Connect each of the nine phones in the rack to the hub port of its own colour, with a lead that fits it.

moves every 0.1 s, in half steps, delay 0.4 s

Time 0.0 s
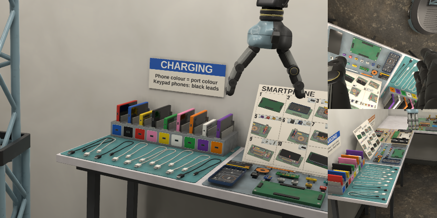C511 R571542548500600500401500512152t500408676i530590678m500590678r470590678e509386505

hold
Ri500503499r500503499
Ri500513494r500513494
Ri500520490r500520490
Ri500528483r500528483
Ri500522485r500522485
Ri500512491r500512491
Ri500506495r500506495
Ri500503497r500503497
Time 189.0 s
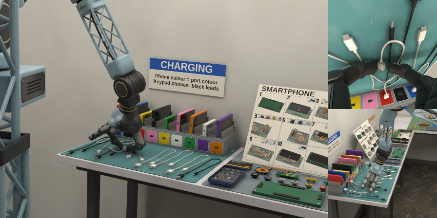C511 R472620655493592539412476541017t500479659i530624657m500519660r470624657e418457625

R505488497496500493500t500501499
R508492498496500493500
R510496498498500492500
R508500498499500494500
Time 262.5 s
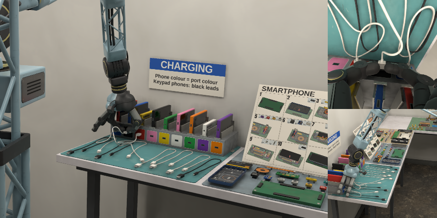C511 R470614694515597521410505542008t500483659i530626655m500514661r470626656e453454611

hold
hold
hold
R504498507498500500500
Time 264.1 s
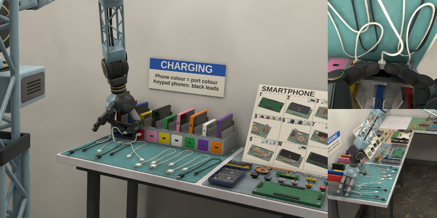C511 R470614694517596523411505544008t500483659i530626655m500514661r470626656e451454612

R504500507
R504500507502500500500
hold
hold
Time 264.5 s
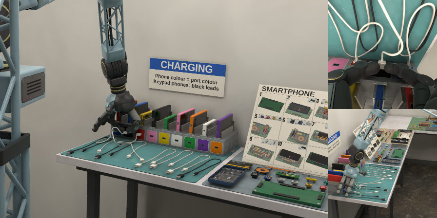C511 R470614694517596522410506544008t500483659i530626655m500514661r470626656e451454612

R504500507502500498500
hold
hold
hold
Rt500511493m500482490
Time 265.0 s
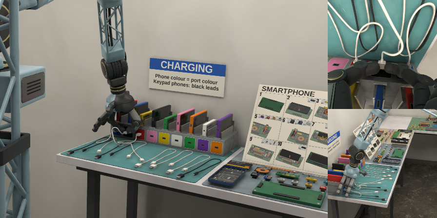C511 R470614694518596523410506544008t500483659i530626655m500514661r470626656e450454612

R503500505t500499500m500499500
Rm500501500
R503500504t500499500
R500500498t500499500m500502500
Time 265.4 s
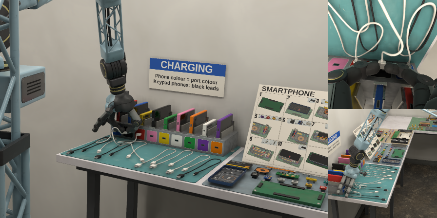C511 R470614694518596523411507544008t500483659i530626655m500514661r470626656e449453613

Rt500498500m500502500
R497500495t500495500m500505500
R496502493i500499501m500505500r500499501
R494504489506500499500m500504499
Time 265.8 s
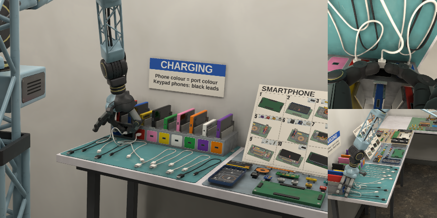C511 R470614695518595523411506544009t500482658i530626655m500515661r470626656e449453613

R494506489512500499500t500499500
R494504491514500499500
R496504493514500497500i500500501
R497504495514502497500
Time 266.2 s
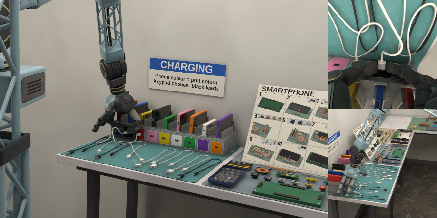C511 R470614693519595524411506544018t500478658i530625656m500519661r470626656e446452614

R495504495514502497500
R497504495514500497500m500499500
R499502496516500497500e400526529
R499504496518502496500
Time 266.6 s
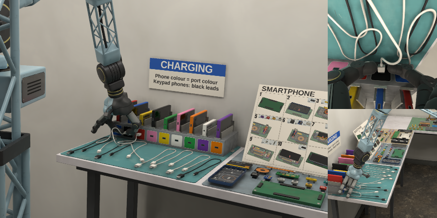C511 R469615692519592534411502545020t500477658i530626656m500520660r470625656e429451620

R499506496522502495500
R497508495523500495500
R497508495523500495500
R499508496520502496500
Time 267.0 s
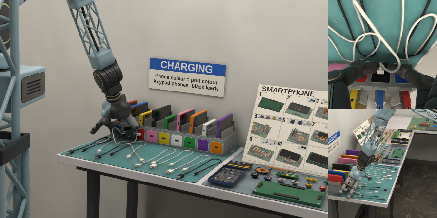C511 R468615691521588544411498546019t500477658i530625657m500520660r470625656e408455626

R499510496514500497500
R499508496508500498500
hold
Rm500501500
